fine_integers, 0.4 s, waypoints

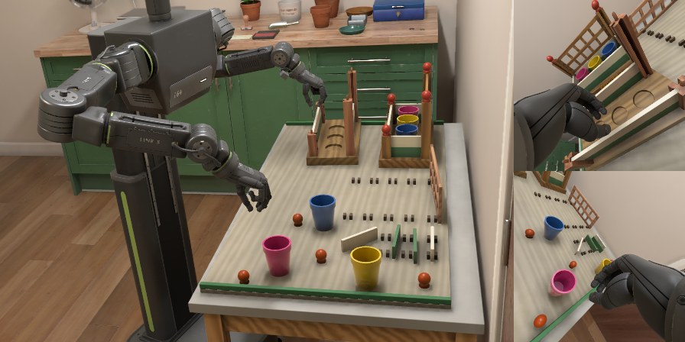R 480 -281 225, 0 0 -100, 76 64 0, 6, tips 12 30 104, 20 49 105, 5 49 106, -8 34 55, -18 33 50. L 240 494 174, -1 3 -100, -90 -43 -1, 16, tips 12 -25 105, 20 -53 106, 5 -54 105, -8 -34 56, -18 -33 50. Base. Camera 1204 -1328 910, -51 75 -43, 85 52 -10
48001,-28099,22502,13231,28475,19,608,1226,3002,10441,1967,4864,10511,536,4878,10551,-797,3428,5508,-1779,3274,5013,24049,49442,17417,-26383,16646,346,1554,1225,-2532,10450,1968,-5331,10564,503,-5361,10521,-826,-3356,5584,-1807,-3287,5048,0,0,0

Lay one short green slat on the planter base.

48029,-28109,22492,13235,28481,22,618,1234,3024,10412,1929,4890,10580,539,4894,10559,-797,3427,5517,-1761,3276,5020,24036,49458,17782,-26394,16658,348,1546,1217,-2543,10450,1969,-5325,10565,433,-5366,10521,-810,-3362,5543,-1758,-3266,5010,1,2,34
